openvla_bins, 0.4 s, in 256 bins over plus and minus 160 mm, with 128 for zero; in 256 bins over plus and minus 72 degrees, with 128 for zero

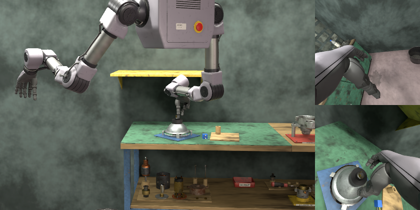R 126 57 2351, -1 99 17, 19 -16 97, 74, tips 15 2 125, 25 91 125, 5 92 126, -11 40 66, -27 38 59. L -614 -41 2002, 0 99 15, 57 12 -81, 96, tips 15 12 123, 26 -105 124, 5 -106 125, -16 -106 122, -40 -102 103. Base. Camera 530, 0 -99 -15

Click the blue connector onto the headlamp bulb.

173 151 109 145 178 147 197 128 128 128 128 128 128 128 128 128 128 128 128 128 128 128 128 128 128 128 128 128 255 128 128 128 128 128 128 128 128 128 128 128 128 128 128 128 128 128 128
